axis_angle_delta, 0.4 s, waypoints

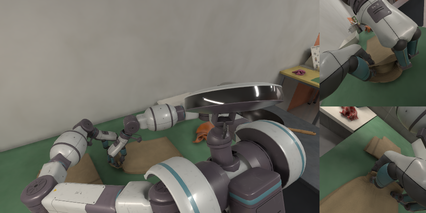R 645 161 49, 1 -10 -99, 3 99 -10, 0, tips 20 51 151, 30 71 154, 5 72 153. L 761 156 49, -1 -13 -99, 4 99 -13, 0, tips 23 -53 151, 31 -73 154, 5 -68 153. Base. Camera -189 421 962, 72 -45 -53, -52 -86 3

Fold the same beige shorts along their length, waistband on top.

right position: -0.1 -1.9 2.8; rotation: 0.96 0.28 0.00 0.7; thumb: 0.5 2.6 -1.1; index: -0.1 -1.8 -0.7; middle: 0.1 -0.9 -0.4
left position: 0.0 -1.8 2.8; rotation: 1.00 0.01 -0.02 1.0; thumb: 0.2 -2.4 -1.1; index: -0.2 2.0 -0.8; middle: 0.1 0.7 -0.4
base: 0.0 0.0 0.0
